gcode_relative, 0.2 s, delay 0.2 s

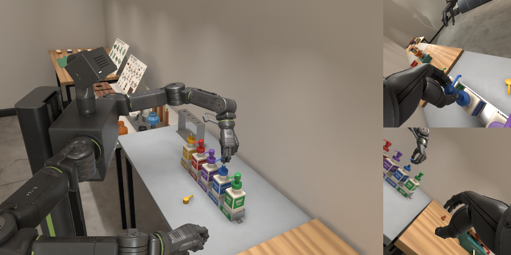R 421 -422 202, 45 27 -85, 73 43 53, 45, tips 13 11 105, 20 69 105, 5 68 106, -8 34 55, -18 33 50. L 557 -17 213, -1 0 -100, -12 99 0, 18, tips 12 -23 104, 20 -53 105, 5 -52 105, -9 -35 50, -18 -34 45. Base. Camera 367 -963 829, 5 89 -45, 100 -4 4

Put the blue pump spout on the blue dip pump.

T1 G91 G1 X0.0 Y0.0 Z0.0 A0.0 B0.0 C0.0 S45.1
T2 G91 G1 X-0.8 Y0.9 Z-0.1 A-0.2 B-0.2 C-0.3 S3.2
